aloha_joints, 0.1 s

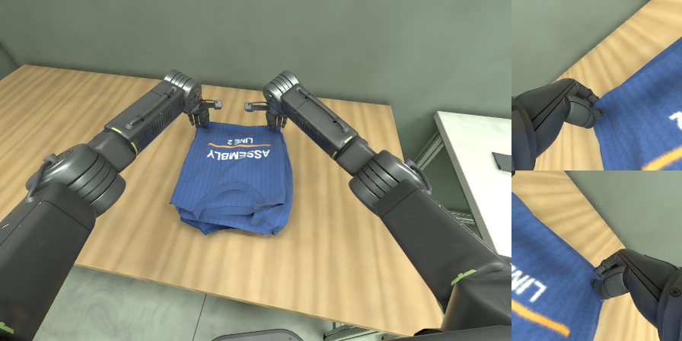R joints 60 13 -50 60 28 -75 41, 679 -111 86, -11 1 -99, 99 -11 -11, 0, tips 14 41 100, 17 53 106, 3 50 106, -10 44 103, -23 45 92. L joints 70 9 -66 43 47 -60 30, 711 92 87, -9 0 -100, -99 7 9, 0, tips 17 -40 101, 18 -53 106, 3 -49 105, -11 -43 102, -23 -45 92. Torso joints 727. Base. Head -6 52. Camera 131 -8 590, 62 -6 -79, -10 -99 0
[1.223, 0.165, -1.154, 0.756, 0.817, -1.054, 0.523, 0.00, 0.017, -0.040, 0.101, 0.018, -0.053, 0.106, 0.003, -0.049, 0.105, -0.011, -0.043, 0.102, -0.023, -0.045, 0.092, 1.041, 0.220, -0.878, 1.041, 0.495, -1.309, 0.708, 0.00, 0.014, 0.041, 0.100, 0.017, 0.053, 0.106, 0.003, 0.050, 0.106, -0.010, 0.044, 0.103, -0.023, 0.045, 0.092, 0.727, 0.000, 0.000, 0.000, -0.100, 0.900]

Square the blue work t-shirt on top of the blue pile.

[1.228, 0.156, -1.152, 0.728, 0.814, -1.045, 0.524, 0.00, 0.019, -0.069, 0.080, 0.016, -0.026, 0.094, 0.004, -0.037, 0.099, -0.011, -0.044, 0.102, -0.023, -0.045, 0.092, 1.079, 0.198, -0.908, 0.956, 0.529, -1.253, 0.676, 0.00, 0.019, 0.068, 0.081, 0.016, 0.026, 0.093, 0.004, 0.036, 0.098, -0.010, 0.044, 0.102, -0.023, 0.045, 0.092, 0.726, 0.000, 0.000, 0.000, -0.098, 0.900]
